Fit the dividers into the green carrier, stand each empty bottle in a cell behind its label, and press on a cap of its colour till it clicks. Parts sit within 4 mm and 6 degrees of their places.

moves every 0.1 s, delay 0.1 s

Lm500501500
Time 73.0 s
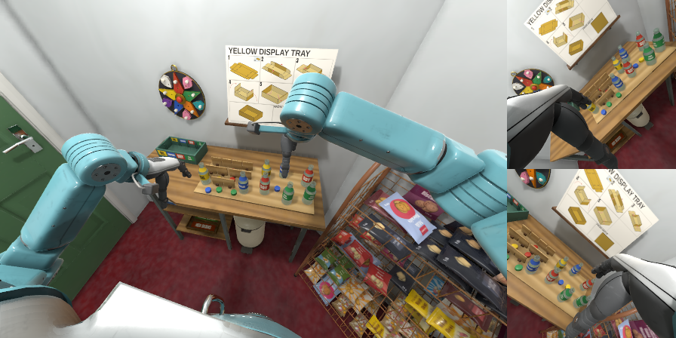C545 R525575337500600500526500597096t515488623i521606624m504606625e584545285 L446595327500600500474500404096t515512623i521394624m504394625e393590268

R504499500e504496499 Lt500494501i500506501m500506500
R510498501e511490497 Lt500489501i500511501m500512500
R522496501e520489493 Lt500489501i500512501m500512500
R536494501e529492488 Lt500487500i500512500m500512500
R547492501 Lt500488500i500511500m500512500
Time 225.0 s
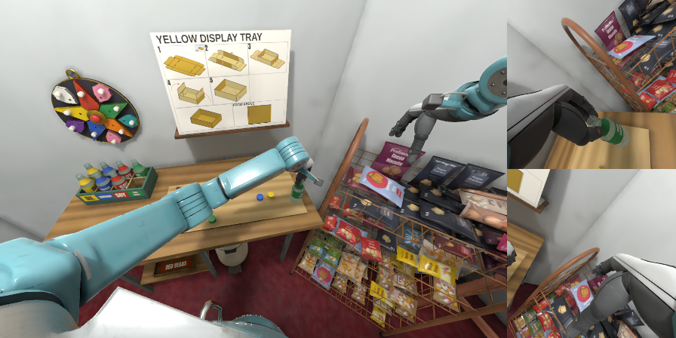C544 R595563339500600500526500597096t515488623i521606624m504606625e616554261 L542612354502600503443503418015t515468624i521436625m504438625e461582305

L472472502500494500500i500506499e480495509
L458476503500491500500t501489497m500504499
L449480504500489500500t501488496i499508498m500505498
L446482504499488500500
L445484504499488500500t501487496i499509497m501505498
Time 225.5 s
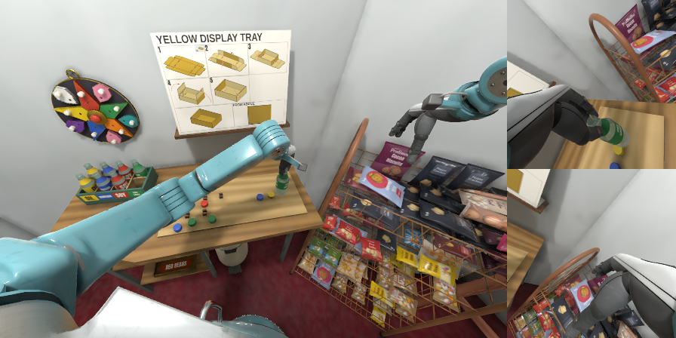C544 R597562339500600500526500597096t515488623i521606624m504606625e617554261 L525600355502600503455504411015t515467624i521436625m504439625e452581308

L445486504500488501500
L444489504500488501500
L444490504500488501500
L443492504499487500500e462498495
L443493504499487500500e461496493
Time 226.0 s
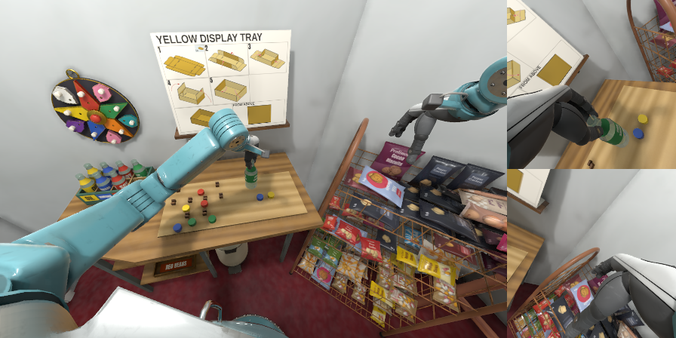C544 R595563339500600500526500597096t515488623i521606624m504606625e616554261 L495594357501600504475504403015t515467624i521436625m504439625e431583307

L443495504500488501500
L444495504500488501500
L444496504500488501500
L444497504500487500500
L443498504500487500500
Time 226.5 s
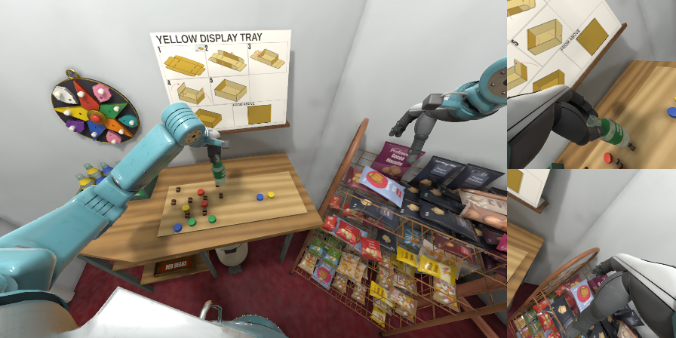C544 R595563339500600500526500597096t515488623i521606624m504606625e616554261 L465592359500600503497503400015t515467624i521436625m504439625e412581301

L443499504499488500500
L444499504499488501500
L444499505500488501500
L443499505500487501500
L443500504500487500500e472485479
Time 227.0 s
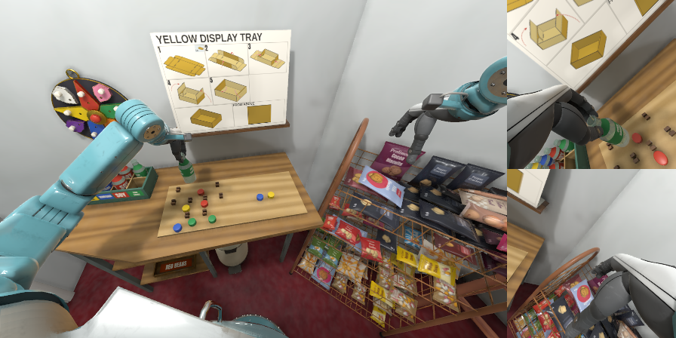C544 R595563339500600500526500597096t515488623i521606624m504606625e616554261 L435591361499600503520503402015t515467624i521436625m504439625e395577291

L444500504500488500500
L444499504500488500500
L444499504500487501500
L443500504500487501500
L443500504500488501500
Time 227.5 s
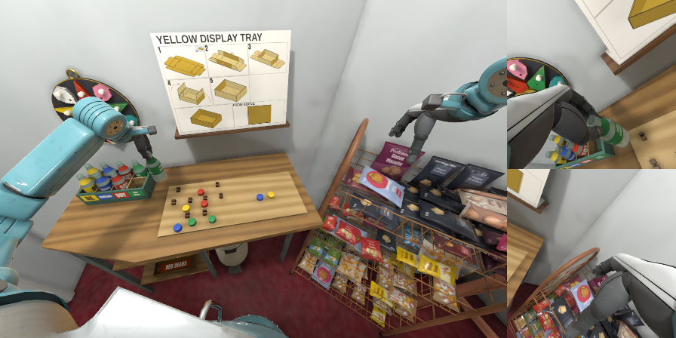C544 R597562339500600500526500597096t515488623i521606624m504606625e617554261 L404591364499600502543503410015t515467624i521436625m504439625e383568280

L444500504501488500500
L450504503501489500500
L461512502500491501500
L475517502500494501500
L488516501
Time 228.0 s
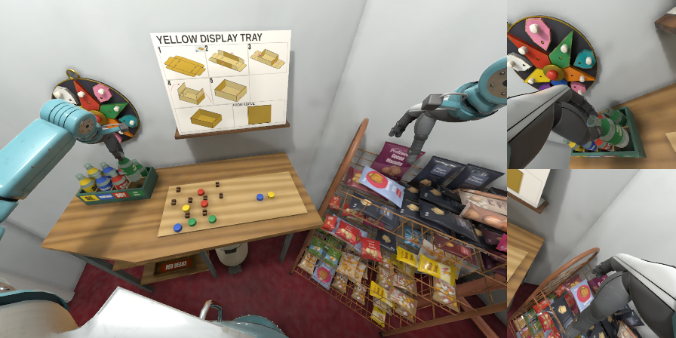C544 R597562339500600500526500597096t515488623i521606624m504606625e618554261 L382594366498600502557503418015t515467624i521436625m504439625e380566276

L497510500
hold
L501501500
hold
hold
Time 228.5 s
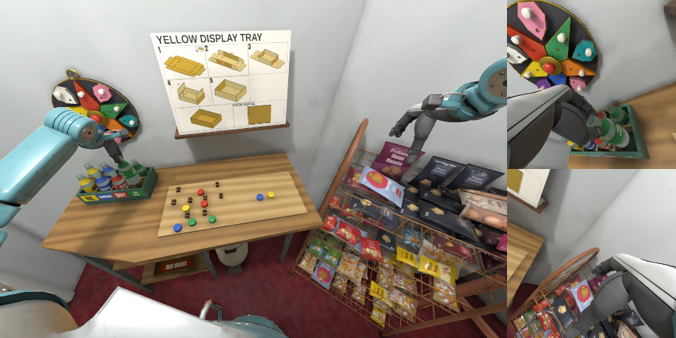C544 R597562339500600500526500597096t515488623i521606624m504606625e617554261 L381598366498600503558503419015t515467624i521436625m504439625e380568275

hold
L501502500
L502506500500500501500
L501513500
L501518500
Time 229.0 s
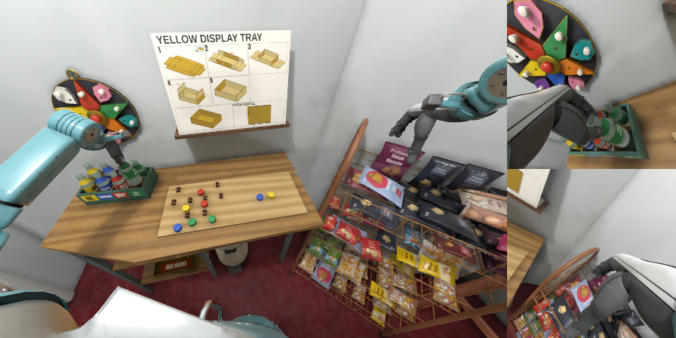C544 R597562339500600500526500597096t515488623i521606624m504606625e617554261 L381601366497600503558504419015t515467624i521436625m504439625e380569274

L500523499
L500525499
L500524499
L499519500
L500514500
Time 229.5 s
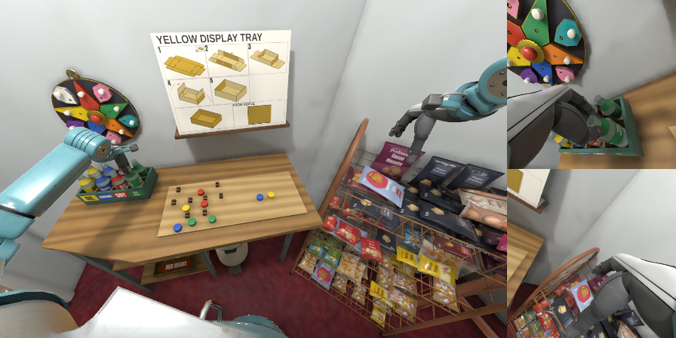C544 R597562339500600500526500597096t515488623i521606624m504606625e617554261 L381613366497600503558504419015t515467624i521436625m504439625e382574273

L500508500
L500504500
Lt500491497i500507498m500504498
Lt500497499i500502499m500501499
L500500500t500501500i500499500m500499500
Lt500501500i500498500m500498500
Lt500502500i500498500m500498500
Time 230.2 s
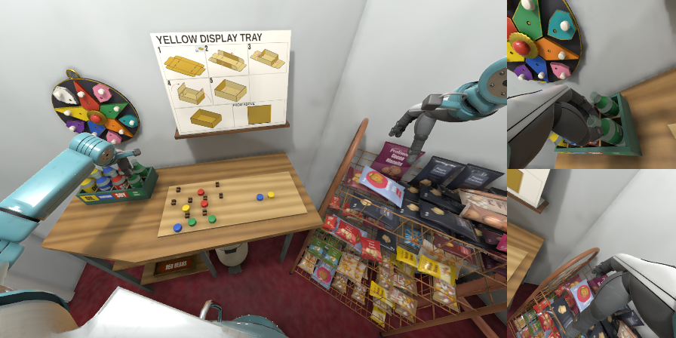C544 R597562339500600500526500597096t515488623i521606624m504606625e617554261 L381615366497600503558504419016t515468624i521436625m504438625e383575272

Lt500502500i500498500m500497500
Lt500507500i500494500m500493500
Lt500508500i500493500m500492500
Li500495500
Li500499500
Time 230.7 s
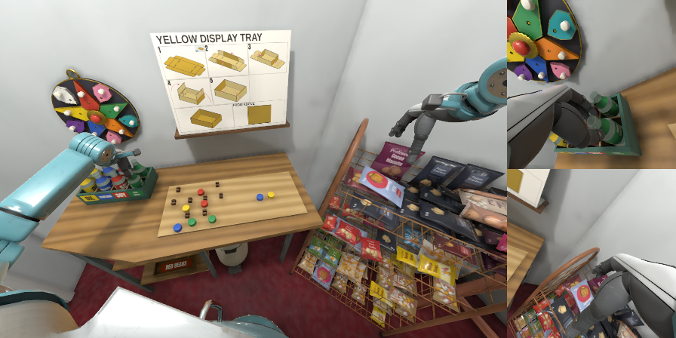C544 R597562339500600500526500597096t515488623i521606624m504606625e617554261 L381615366497600503558504419029t515474624i521430625m504431625e383575272

hold
hold
L500494500
L500487500
L500478500
L500472500e493486503
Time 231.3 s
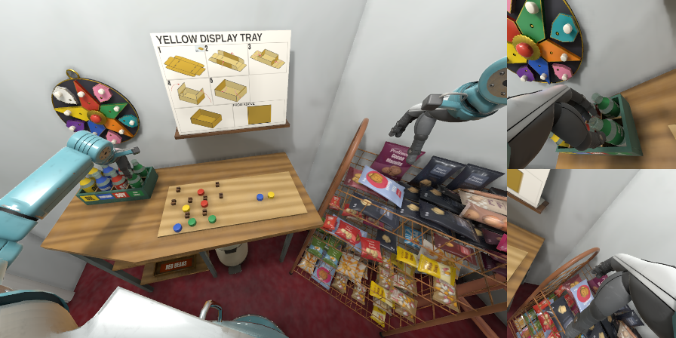C544 R597562339500600500526500597096t515488623i521606624m504606625e617554261 L381611366497600503558504419034t515478624i521428625m504428625e382573273

L500475500
L500483500
L501491500
hold
hold
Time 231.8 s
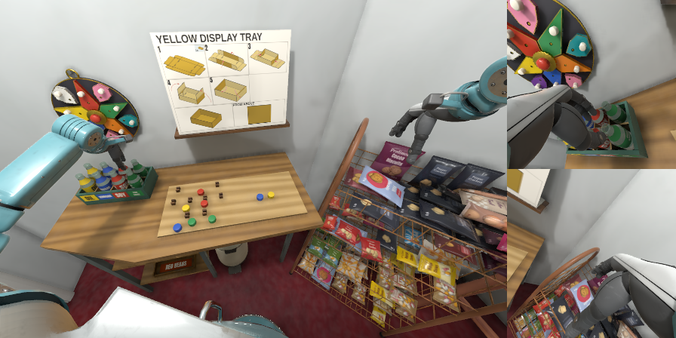C544 R595562339500600500526500597096t515488623i521606624m504606625e616554261 L379602365497600503559504419034t515478624i521428625m504428625e379570273

hold
B498504500
B491514500
B482527500
B476535500
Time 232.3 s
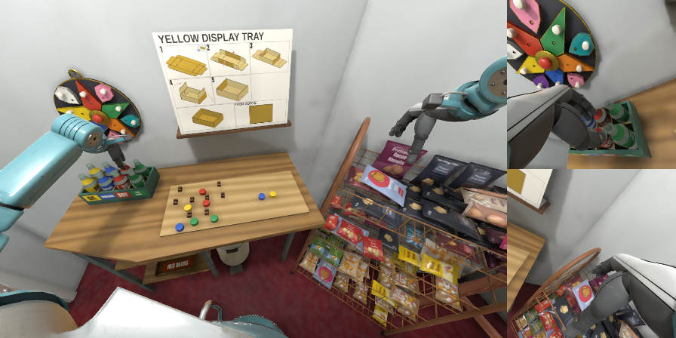C545 R592568336500600500526500597096t515488623i521606624m504606625e612559258 L376606362497600503559504419034t515478624i521428625m504428625e374574270

B476535500
B481528500
B490515500
hold
hold
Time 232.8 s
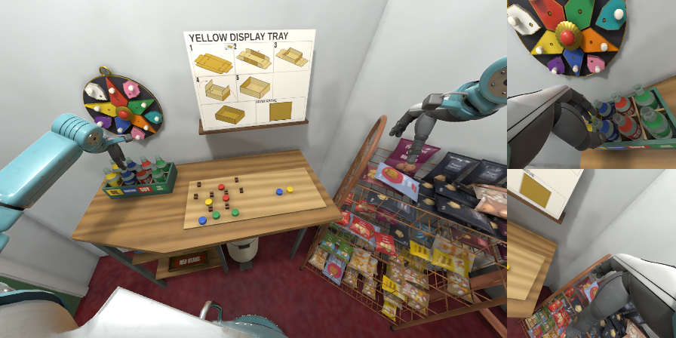C545 R595564339501600500526500597096t515488623i521606624m504606625e617556261 L380604364498600503559504419034t515478624i521428625m504428625e380572273

hold
hold
hold
hold
hold
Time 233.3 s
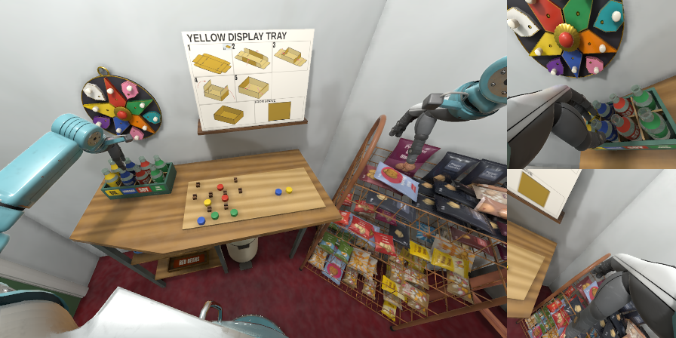C545 R595564339500600500526500597096t515488623i521606624m504606625e617556261 L380604364497600503559504419034t515478624i521428625m504428625e379572273

L502501494500503500500t500503500i500497500m500497500
L503502487500507500500
L507505477499513500500
L510506469499517500500
L511506465499520500500
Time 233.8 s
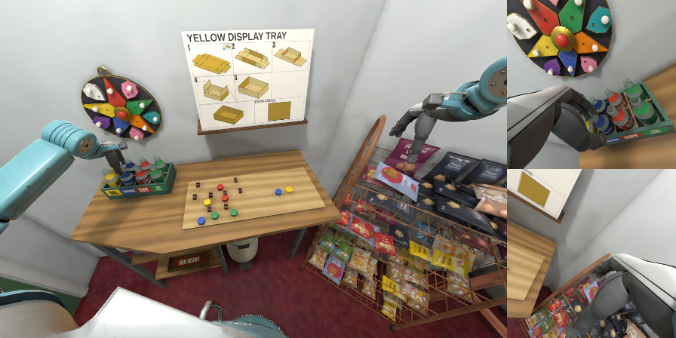C544 R595564339500600500527500596096t515488623i521606624m504606625e616556261 L382605360497600503547503412040t515480624i521426625m504425625e376572269

L510506464499520500500
L512507464499520500500
L515508466499520500500
L521510471499520500500
L527511477499520500500
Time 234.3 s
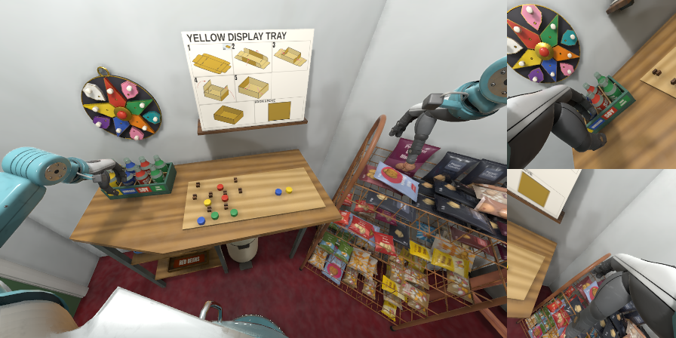C544 R595564339500600500527500596096t515488623i521606624m504606625e616556261 L389608342498600503512503401040t515480624i521426625m504425625e377579249

L532513484499520499500
L535514491499520499500
L537514498499520500500
L538513502499520500500
L537512506499520500500
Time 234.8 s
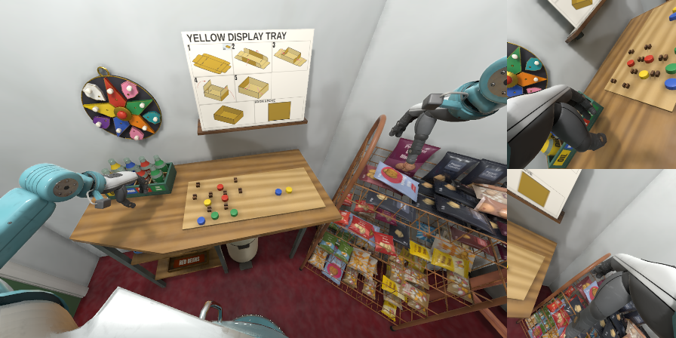C544 R595564339500600500527500596096t515488623i521606624m504606625e616556261 L408616336499600502472501404040t515480624i521426625m504425625e378580246

L537512509499520499500
L536512511500521499500
L536511512500521499500
L535511513500520500500
L535511513499520500500
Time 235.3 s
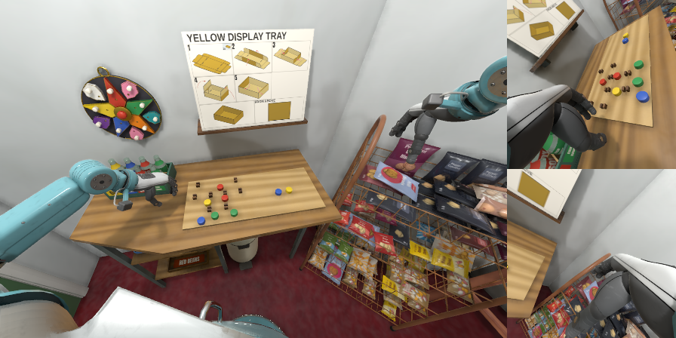C544 R595564339500600500527500596096t515488623i521606624m504606625e616556261 L427622341499600501439501421040t515480624i521426625m504425625e376576261

L535511513499520499500
L535511513500520499500
L536512513500520499500
L535513512500519500500
L532517511500518500500
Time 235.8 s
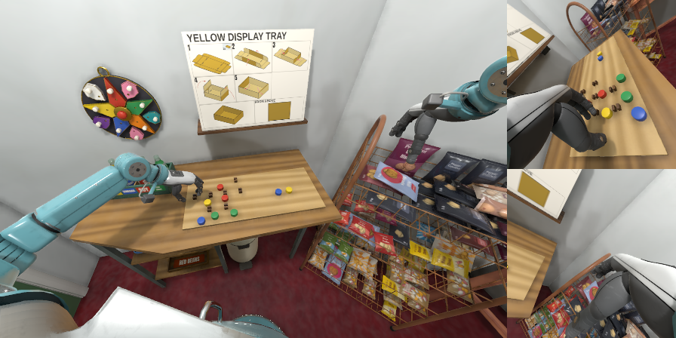C544 R595564339500600500527500596096t515488623i521606624m504606625e616556261 L446628348500600500415500447040t515480624i521426625m504425625e386582277

L526522509500515500500
L516521506500509499500
L506516502
L501509500500500500500
hold
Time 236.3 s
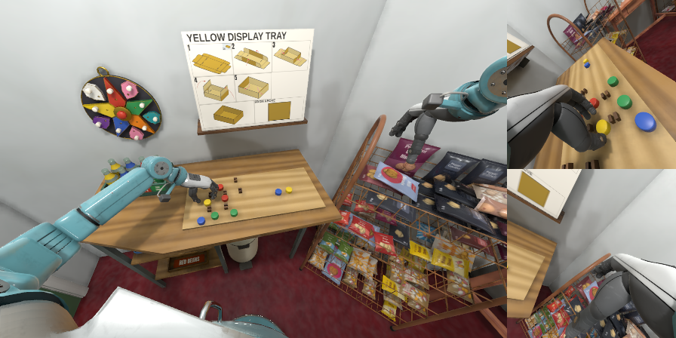C544 R595564339500600500527500596096t515488623i521606624m504606625e616556261 L453637351500600500408500460040t515480624i521426625m504425625e394588282

hold
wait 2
L500503500
L500506500
L500510500
L500510500t500498500i500501500m500502500
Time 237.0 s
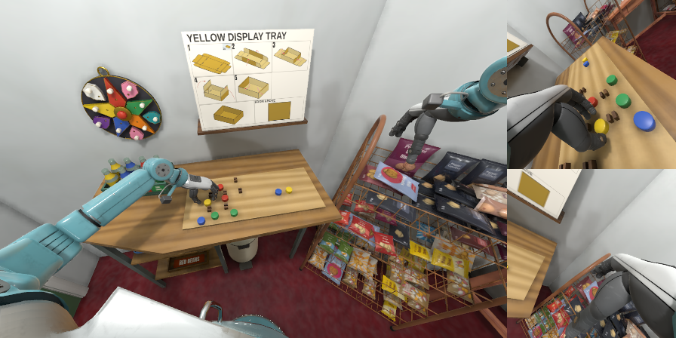C544 R595564339500600500527500596096t515488623i521606624m504606625e616556261 L453639351500600500408500460040t515480624i521426625m504425625e395589282

L500509500t500495500i500504500m500504500
L500506500m500504500
L500504500i500504500m500504500
Lt500497500i500503500m500504500
Lt500497500i500503500m500504500
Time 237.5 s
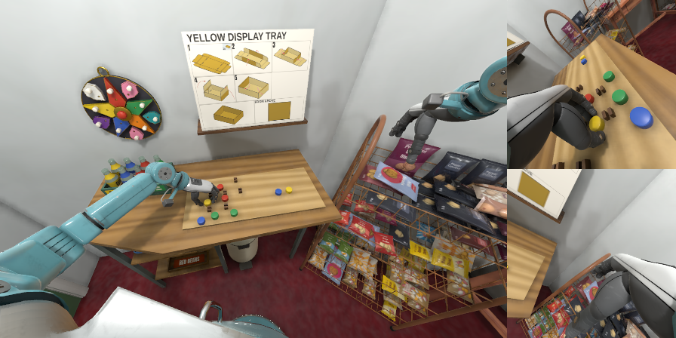C544 R595564339500600500527500596096t515488623i521606624m504606625e616556261 L453642351500600500408500460032t515476624i521429625m504429625e396590281

Li500503500m500504500
Lt500497500i500503500m500504500
Lt500497500i500503500m500504500
Lt500501500i500504500m500504500
Lt500499500i500499500m500499500
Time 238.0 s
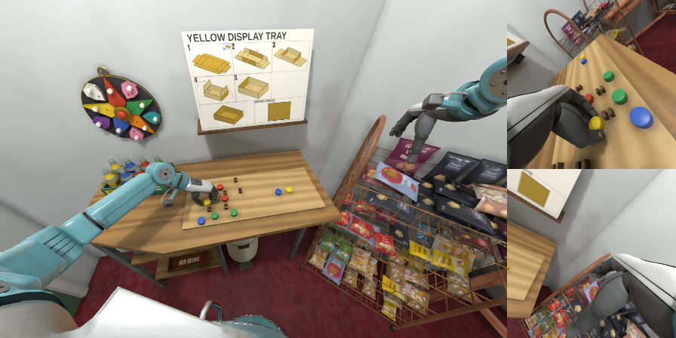C544 R595564339500600500527500596096t515488623i521606624m504606625e616556261 L453642351500600500408500460024t515474624i521434625m504436625e396590281

Lt500495499i500501500m500500499
Lt501489498i500503499m500501499
Li500506499m500503499
Lt501491498i499507498m500504499
Lm500505499
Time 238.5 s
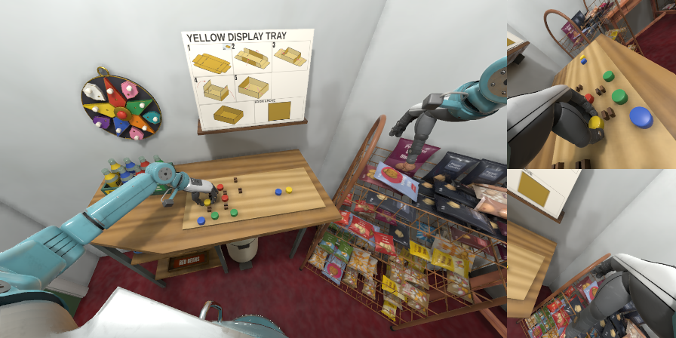C544 R595564339500600500527500596096t515488623i521606624m504606625e616556261 L453642351500600500408500460022t515471624i522434625m504435625e396590281

L500497500
L500492500t500491498
L498482503500498500500
L493471507500495500500
L486464514500490500500
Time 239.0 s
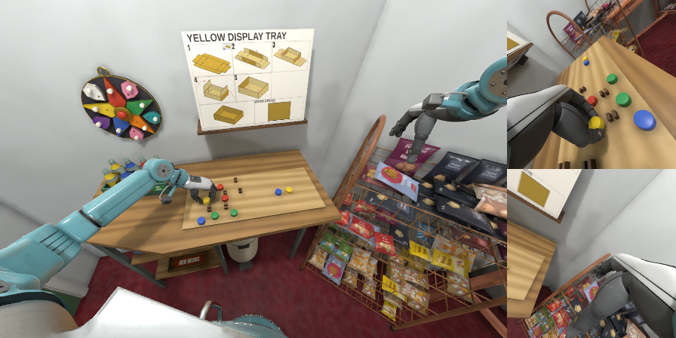C544 R595564339500600500527500596096t515488623i521606624m504606625e616556261 L452635352500600500410500457021t515472624i521434625m504436625e394587282

L480463521499485500500
L476464526500482500500
L475466527500480500500
L474468525500480500500
L472470524500480500500
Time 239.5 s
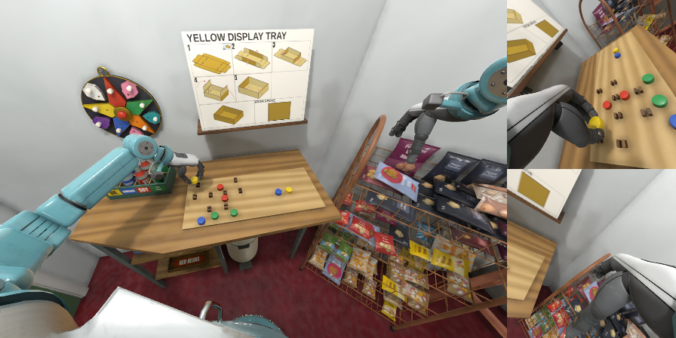C544 R595564339500600500527500596096t515488623i521606624m504606625e616556261 L442619363500600500425500433021t515472624i521434625m504436625e391581285

L471474521500481500500
L469478519500481500500
L467482516500481501500
L466486513500480501500
L465488511501480500500
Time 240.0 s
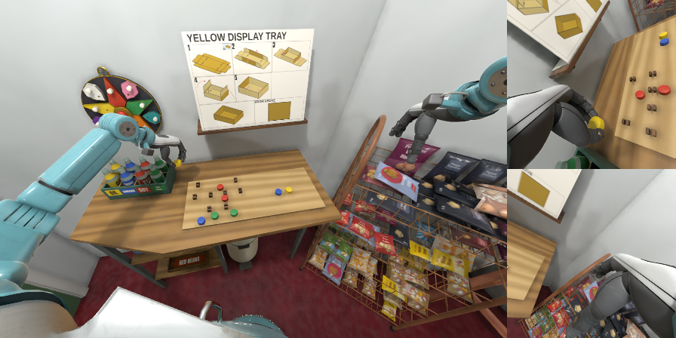C544 R595564339500600500527500596096t515488623i521606624m504606625e616556261 L426607373500600499453499412021t515472624i521434625m504436625e388575288

L465490510501481500500
L464492508500481500500
L464494507500480500500
L464496506500480501500
L464497505500481501500
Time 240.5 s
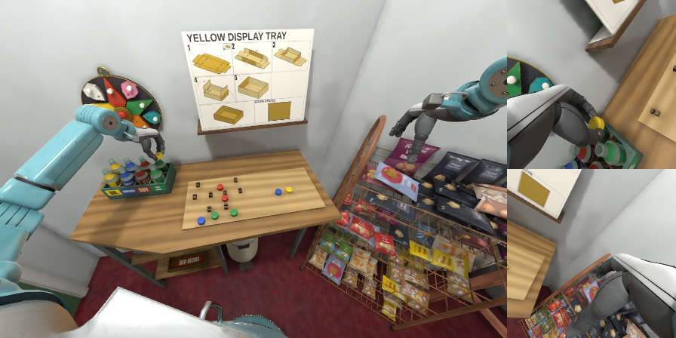C544 R595564339500600500527500596096t515488623i521606624m504606625e616556261 L407602378501600500487500401021t515472624i521434625m504436625e385571286

L464497504500481501500
L464499503500481500500
L463499503500480500500
L463500503500480501500
L464500503500481501500
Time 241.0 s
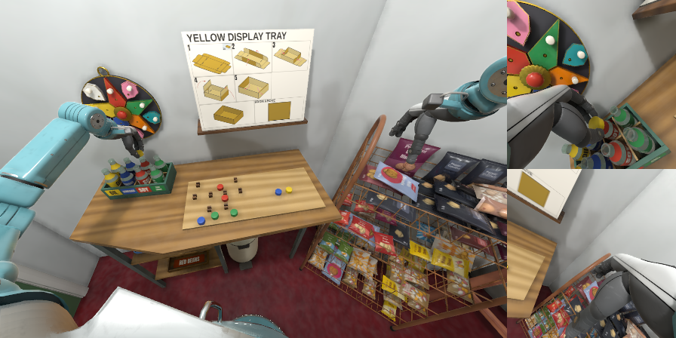C544 R595564339500600500527500596096t515488623i521606624m504606625e616556261 L386601380500600500526500403021t515472624i521434625m504436625e383568286

L464500503500481500500
L464500503500480500500
L464500502500480501500
L464500502500481501500
L464500502500481501500
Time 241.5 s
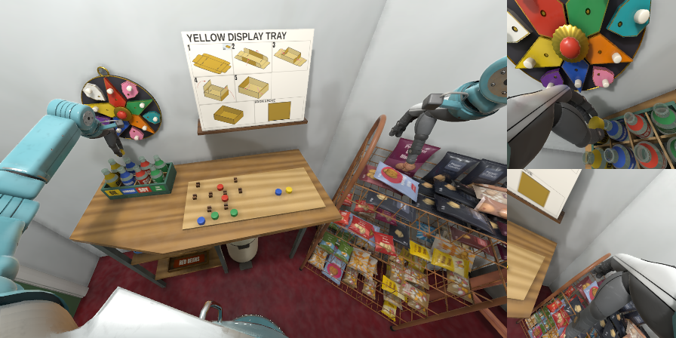C544 R595564339500600500527500596096t515488623i521606624m504606625e616556261 L369601381500600500555499416021t515472624i521434625m504436625e384567289

L466506503500482501500
L470513503500484501500
L479517502500488501500
L490516501
L497511500501498500500t499490498
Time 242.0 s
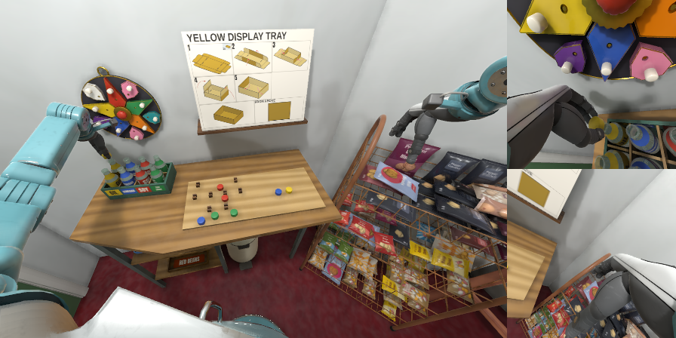C544 R595564339500600500527500596096t515488623i521606624m504606625e616556261 L354606382500600499575499434021t515472624i521434625m504436625e389566295

hold
L500502500
hold
L500500500
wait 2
L501502501499500500500
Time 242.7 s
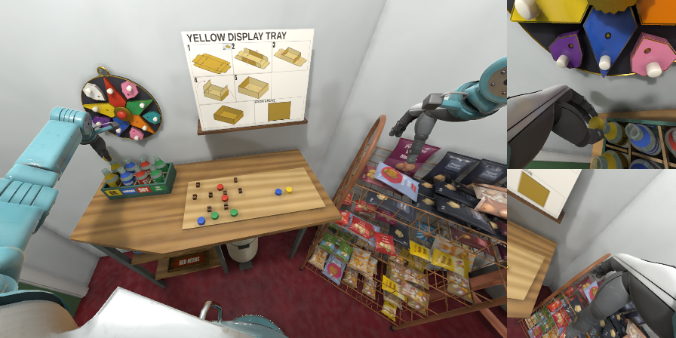C544 R595564339500600500527500596096t515488623i521606624m504606625e616556261 L354608382500600500576500435021t514472624i521435625m504436625e389567295

L502504502498500500500
L502506502
L501506501
L499506500
L499506500
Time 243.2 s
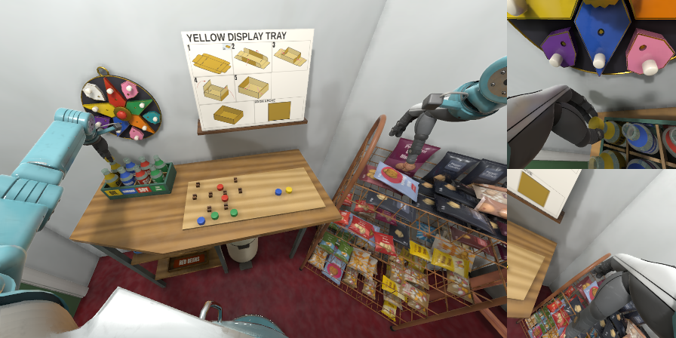C544 R595564339500600500527500596096t515488623i521606624m504606625e616556261 L354610383500600498576499435021t514472624i521435625m504436625e391567297

hold
hold
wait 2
Lt501490497i500505499
hold
hold
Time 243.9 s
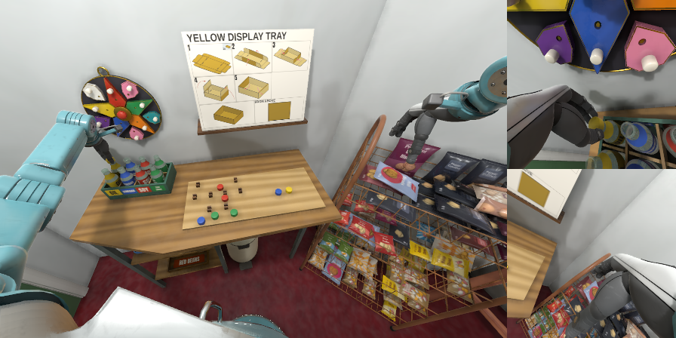C544 R595564339500600500527500596096t515488623i521606624m504606625e616556261 L354612383500600498576499435021t514472624i521435625m504436625e391567297

L500501500t501495499i500503499m500502499
L500502500t500500501i500501500m500501500
Lt500501500i500499500m500499500
Lt500501500i500498500m500498500
Lt500502500i500497500m500497500
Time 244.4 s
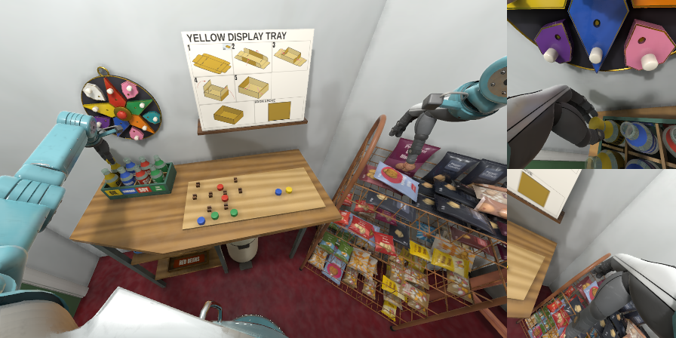C544 R595564339500600500527500596096t515488623i521606624m504606625e616556261 L354612383500600498576499435024t514473625i521434625m504435625e391567297

Lt500503500i500497500m500497500
Lt500506500i500494500m500494500
Li500496500
Lt501503500i500498500
hold
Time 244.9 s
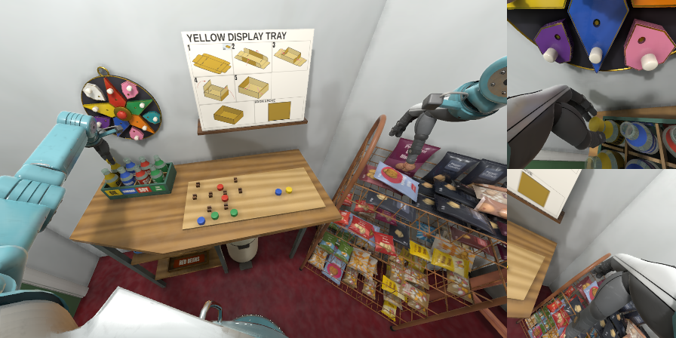C544 R595564339500600500527500596096t515488623i521606624m504606625e616556261 L354612383500600498576499435035t514478625i521428625m503429625e391567297

L500498500t501502500i500498500m501497500
L500492500
L503484499500501500500
L508476497500502500500
L519477492500505500500
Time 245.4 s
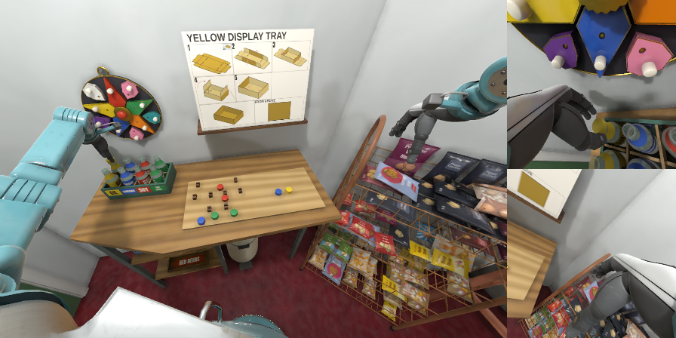C544 R595564339500600500527500596096t515488623i521606624m504606625e616556261 L355608383500600498575499434040t515481625i521426625m504425625e391567297

L534485486500509500500
L546493481500512500500
L552498478500513500500
L555501478499513499500
L555502479499514499500
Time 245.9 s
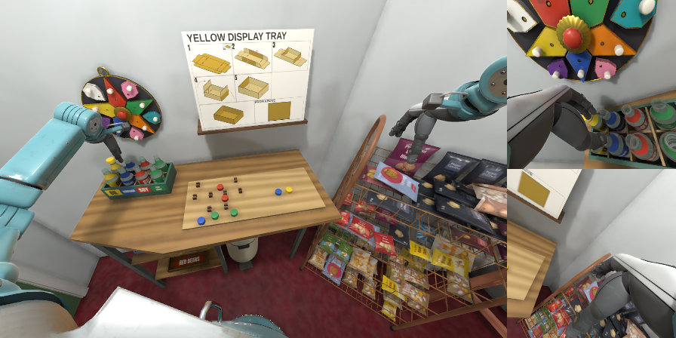C544 R595564339500600500527500596096t515488623i521606624m504606625e616556261 L378602373499600499560500420041t515481625i521425625m504425625e382570283

L555503482499514499500
L556504485500514499500e500506494
L558506488500514499500e504508500
L558507490499514499500
L557508493499513499500
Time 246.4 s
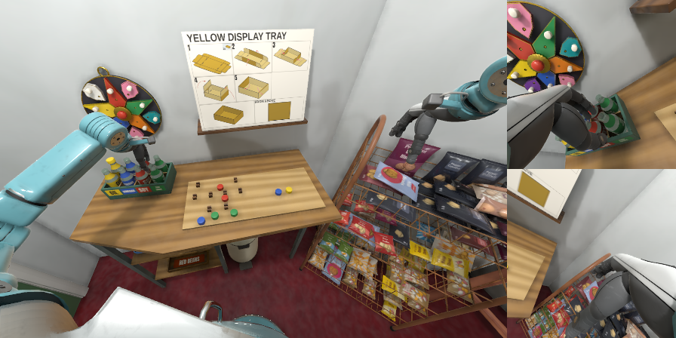C544 R595564339500600500527500596096t515488623i521606624m504606625e616556261 L405604366499600499541500409041t515481625i521425625m504425625e382573280

L557508495500513499500
L557509496500514499500
L557509497500514500500
L557510498500514500500
L557511499500514499500
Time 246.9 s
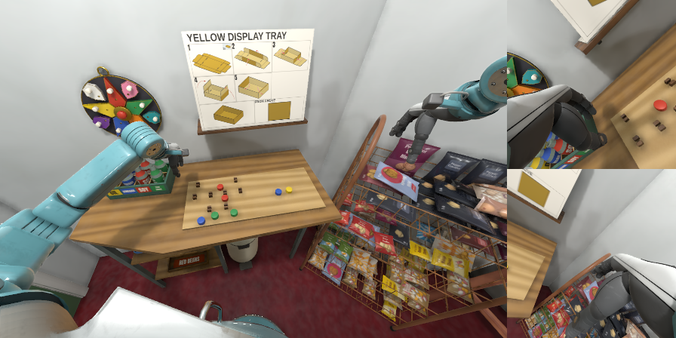C544 R595564339500600500527500596096t515488623i521606624m504606625e616556261 L438609363499600499515499401041t515481625i521425625m504425625e394583288

L557511500500513499500
L557511501500513499500
L557511502500514500500
L557512502500514500500
L556512502500513499500
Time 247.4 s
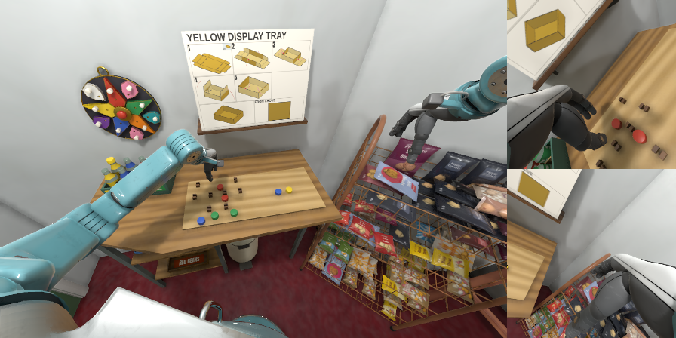C544 R595564339500600500527500596096t515488623i521606624m504606625e616556261 L464614363499600499493499400041t515481625i521425625m504425625e407589295

L556512502501513499500
L556512503501513499500
L557512503500514500500
L557512503500514500500e537498512
L556512503501513499500e537496510
